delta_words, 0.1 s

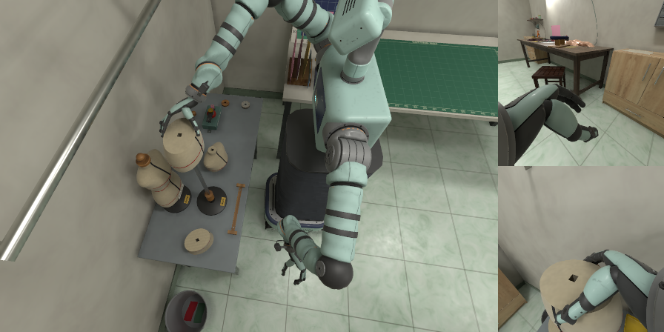R -223 597 421, 3 63 -78, -100 4 -1, 81, tips 12 -12 102, 17 94 101, 3 97 100. L 134 1018 40, -41 68 -61, -83 0 55, 40, tips 13 -13 105, 18 -66 105, 4 -66 106. Base. Camera 1134, -2 89 46, 100 2 0

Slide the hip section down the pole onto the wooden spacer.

R right 10 up 1 near 17 tipnear 1 close 1t501522503i499480505m501489502 L away 1 open 1t500501500m500500500 B500500500
